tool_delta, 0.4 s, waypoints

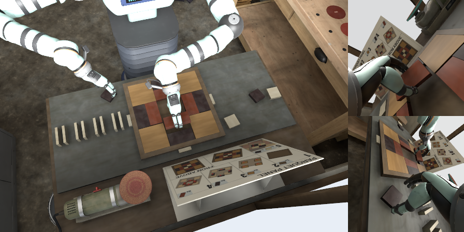R -253 793 469, 0 100 0, 88 0 -47, 65, tips 13 1 105, 20 78 105, 5 78 106. L 34 793 342, 17 96 -22, -25 26 93, 45, tips 12 -9 105, 20 -66 106, 6 -67 105. Base. Camera 861, 3 91 41, 100 -3 0

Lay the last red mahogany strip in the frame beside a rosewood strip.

R501501500500500500501t500500500i500500500m500500500 L499500501500501500486t500488499i499505500m500507498 B500500500
